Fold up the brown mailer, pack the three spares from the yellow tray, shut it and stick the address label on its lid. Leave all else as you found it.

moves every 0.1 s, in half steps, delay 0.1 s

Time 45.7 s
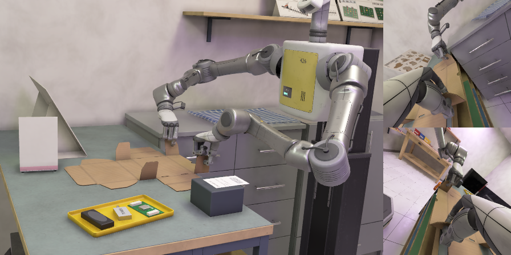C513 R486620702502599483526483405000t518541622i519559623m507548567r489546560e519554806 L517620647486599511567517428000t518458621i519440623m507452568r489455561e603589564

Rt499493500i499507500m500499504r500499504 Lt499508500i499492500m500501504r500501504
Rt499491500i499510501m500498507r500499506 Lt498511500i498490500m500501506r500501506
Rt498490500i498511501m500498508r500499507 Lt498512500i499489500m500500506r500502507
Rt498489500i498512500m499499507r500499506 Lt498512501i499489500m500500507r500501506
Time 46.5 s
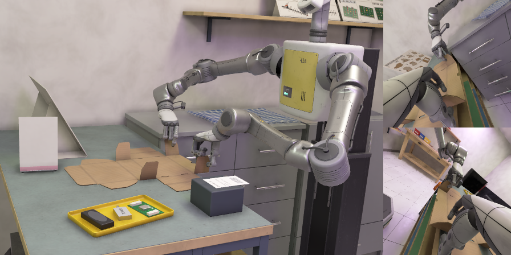C513 R486620702501599483526483405025t515522623i517580624m507546577r489544570e519554807 L517620647486598510567517428026t515478622i517420623m507453575r489456571e603589564

Rm500501505 Lm500500506
Rm500501506 Lm500499507
Lm500499507
R497496498m499502506 L500500496m500499507
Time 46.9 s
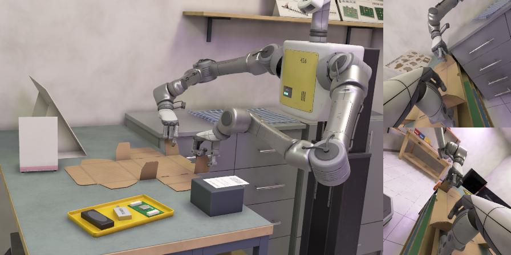C513 R486620702501599483526483405027t515521622i516581624m507546578r489543571e519554807 L517619647486598511567517428027t515480623i517419623m507453578r489457571e603589564

R479474499 L490476482
R461450499 L479450466501500498500m500499505
R444444496505504496500m500500499 L469444451501496494500m500500499
R436458494507508493500 L467456440504492490500m500500496
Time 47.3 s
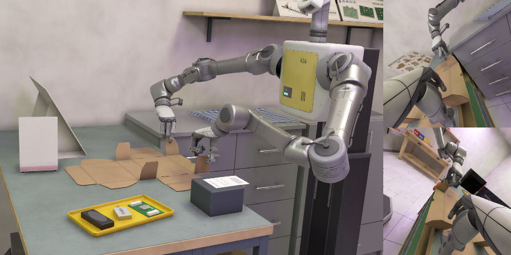C513 R480613702502599483526483405028t515521622i516581624m506548584r489543571e516551804 L514613643487599511567517428028t515480622i517419623m507452585r489457571e600582560

R428478496508510491500m500500498 L467478428504490490500
R423494502507510493500m500499498 L472498420504490490500m500500497
R426510513507510497500 L478512416501492494500
R429522524504510500500e480508467 L487524417499492497500
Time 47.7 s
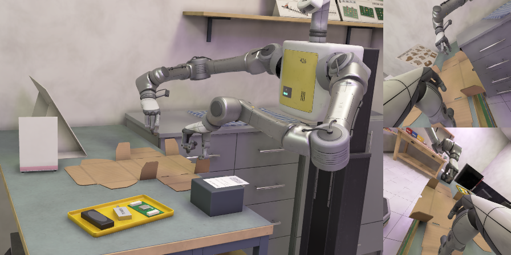C513 R467610701507599487519486403028t515521622i516581624m506548582r489543571e511551798 L508609630493599512573514433028t515480622i517419623m507453581r489457571e600575556

R435534533503508502500 L497536421498492499500
R443544536501506503500 L503546427498492499500
R455556531501506503500 L503558441498494499500
R467558524502504501500 L504560455
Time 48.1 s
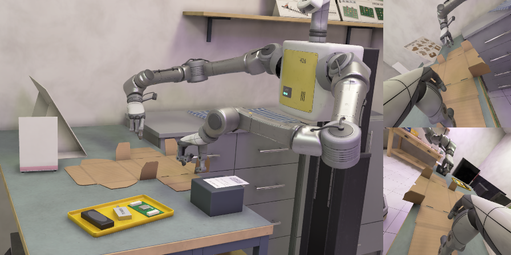C513 R451618708507599489513488402027t515521622i516581624m506547581r489543571e509556792 L506618612494599511577512437028t515480622i517419623m507453580r489457571e608573552

R483538513 L502538478500498500500
L502512492
hold
hold
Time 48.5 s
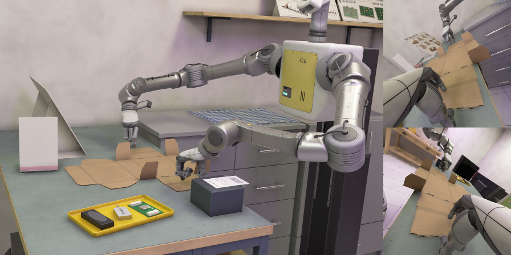C513 R448625711506599489512488401027t515521622i516581624m506547581r489543571e508558790 L506625607494599512578512438028t515480622i517419623m507453580r489457571e609574552

hold
hold
R501498498
R502498497 L500498500
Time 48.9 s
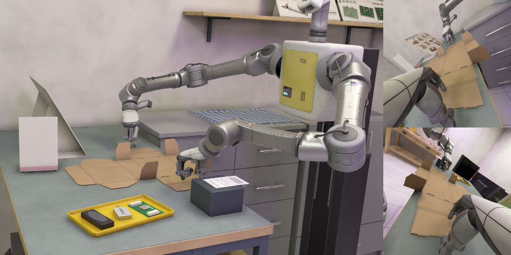C513 R448625711506599489512489401027t515521622i516581624m506547581r489543571e508558790 L506625607494599511578512438028t515480622i517419623m507453580r489457571e609574552

hold
hold
R502500501 L503502499
R502514501 L503516499
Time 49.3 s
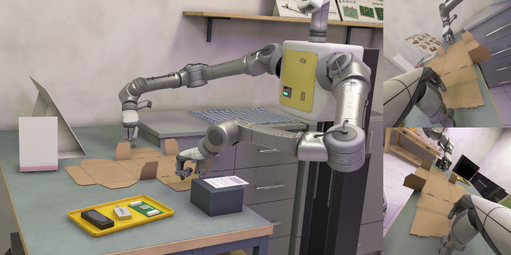C513 R448625710506599489512489401027t515521622i516581624m506547581r489543571e508558789 L506625607494599511578512438028t515480622i517419623m507453580r489457571e609574553

R501528498 L502530501498500499500
R506524490 L496524510
R510508483 L494508517
R513504482 L493506519
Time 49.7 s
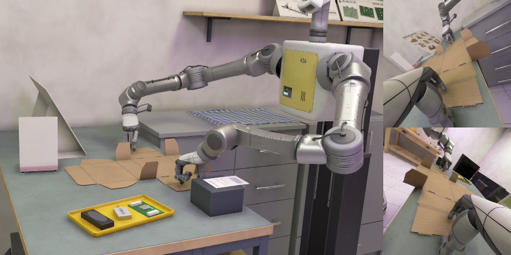C513 R449628709506599490512489401029t515519622i516581624m506547581r489543571e508561788 L505628609495599510578511438030t514482622i517419623m507453580r489457571e607577554

R510504487 L494506513
R507504493500500500500 L498504508t501496501
R506502494t501504500 L499502506
R505492496e497492498 L501494505t501493501
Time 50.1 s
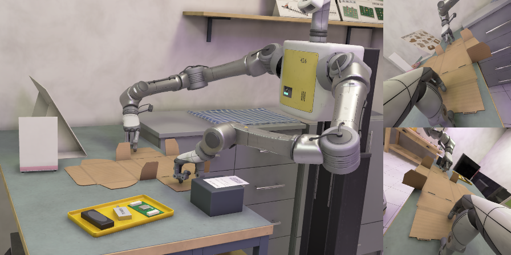C513 R449628708505599490512490401031t514516622i516581624m506547581r489543571e508561788 L504628610495599510578510438032t514484622i517419623m507453580r489457571e606577555

R505482496t501506500 L501484505t501492500
R506470494t501507500 L500474507t502491500
R510464492t501508500 L498466511501500503500t502490499
R512462484t502510499 L494462517t502489498
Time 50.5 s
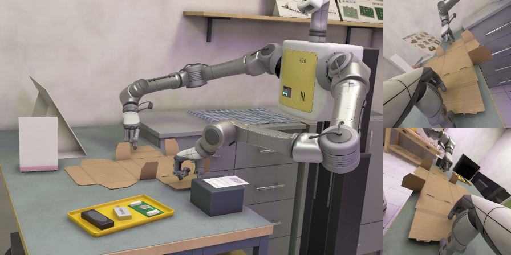C513 R449624707506599490512490401033t514515623i516581624m506547581r489543571e508558789 L504624610495599510578510438033t514485624i517419623m507453580r489457571e606575554

R517464475 L490462524t502488498
R519468469t502513498 L486466531t503486497
R522472464t503515498 L484472535t503484497
R526480462t503518497 L482480541t504481497
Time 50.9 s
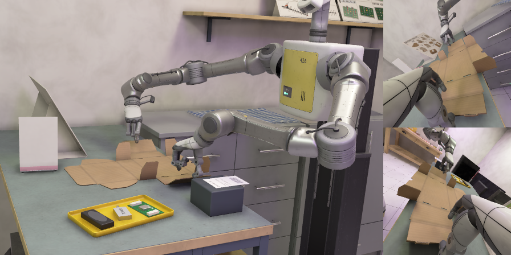C513 R451618704505599491513490401037t513511623i516581624m506547581r489543571e507555790 L502618614495599509578510438036t513488623i517419623m507453580r489457571e603574554

R528492458t504521497 L480490544t504479497
R526502457t503519497 L477500545t503482498
R525510455t502515499 L476508544t503486499
R522510460t501506500e493506484 L478508540t501495500
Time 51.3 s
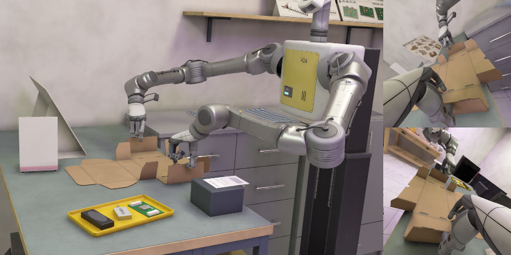C513 R456616695506599491512490401018t516530620i516581624m506547581r489543571e506555787 L497616623495599510578510438018t517470620i517419623m507453580r489457571e595576559

R526506462t500502501 L482508538t500499500
R525512466t500499501 L486514538t500501501
R524520468t499497501 L486520534t500503501
R517524473t499496501 L487524525t499504501
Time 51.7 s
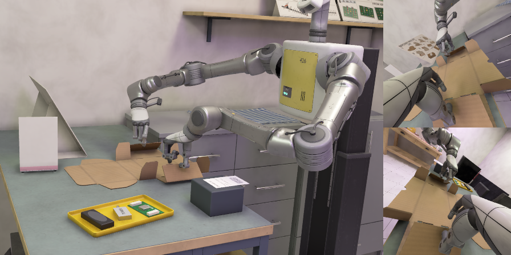C513 R460618688506599490512489401018t516529621i516581624m506547581r489543571e505556785 L493618630495599510578511438018t516471621i517419623m507453580r489457571e591578563

R513522480t499495501 L490522520t499505501
R509516489t499495501 L495516511t499505501
R505504496t499496500 L500504504t499505501
R500478507t499496500 L507480493
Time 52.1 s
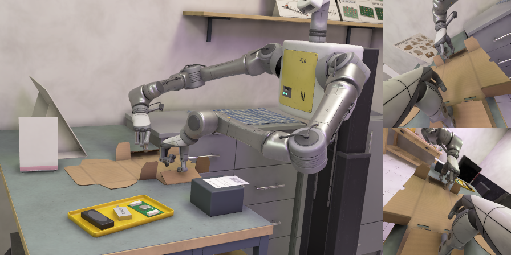C513 R462622684506599490512489401024t515523622i516581624m506547581r489543571e505559783 L491622633494599510578511438024t515477622i517419623m507453580r489457571e588581566

R493456519 L513456482t499504501
R486448534t499497501 L515444483
R483454543t500500501i500498499 L513448494497504501500
R481464554496494502500i501494500 L504460516490514501500
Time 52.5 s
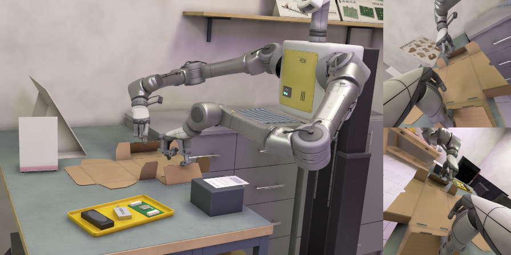C513 R460614689506599490512489401029t515519622i516581624m506547581r489543571e505556786 L493614630494599510577511438029t514481623i517419623m507453580r489457571e589578563

R482476564492486505500t500500499i501491500 L494474536480524502500t500499500
R480488575491484504500t500500499i500499500m500500499e514494527 L482492560477526503500
R483496574489484503500t500506499i500497499m501500498r500500499e513498522 L475510571480524502500t500499499
R490506548492490502500t500502500i500497500m501500500r500500501 L472530569490514501500
